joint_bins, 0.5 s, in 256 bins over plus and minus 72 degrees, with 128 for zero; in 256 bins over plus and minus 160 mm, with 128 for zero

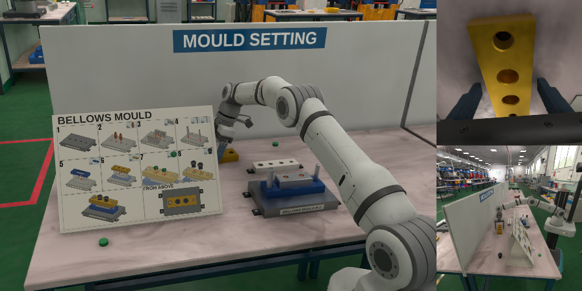R joints 54 63 46 21 72 -95, 553 -555 23, 29 19 -94, -55 84 0, 80. Torso joints 436. Base. Camera 279 595 622, 19 -88 -43, -97 -22 2

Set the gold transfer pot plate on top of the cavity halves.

128 128 129 128 127 128 109 128 128 128 128
